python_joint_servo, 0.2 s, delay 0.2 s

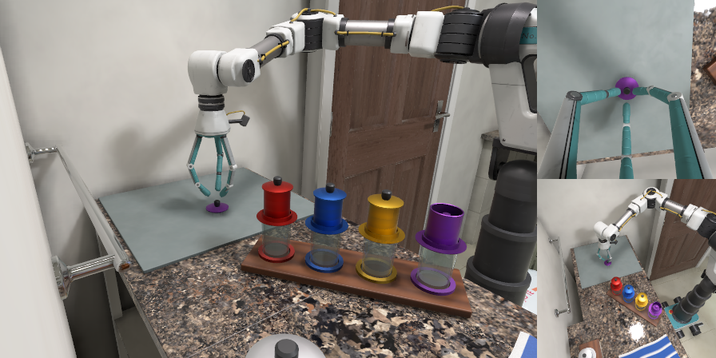R joints 99 63 -112 92 93 -76 -21, 575 -463 973, -1 0 -100, 66 75 -1, 27, tips 0 -20 199, 17 10 200, -18 10 200. Torso joints 448. Base. Camera 942 273 1310, -55 -76 -35, -81 58 1
arm.servo_j([1.728, 1.095, -1.963, 1.605, 1.627, -1.319, -0.364])
arm.gripper.move(0.027)
arm.move_thumb(0.000, -0.020, 0.199)
arm.move_index(0.017, 0.010, 0.200)
arm.move_middle(-0.018, 0.010, 0.200)
torso.move(0.448)
base.move(0.000, 0.000, 0.000)

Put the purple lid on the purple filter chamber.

arm.servo_j([1.705, 1.091, -1.967, 1.606, 1.614, -1.294, -0.356])
arm.move_thumb(0.000, -0.019, 0.200)
arm.move_index(0.017, 0.011, 0.200)
arm.move_middle(-0.018, 0.010, 0.199)
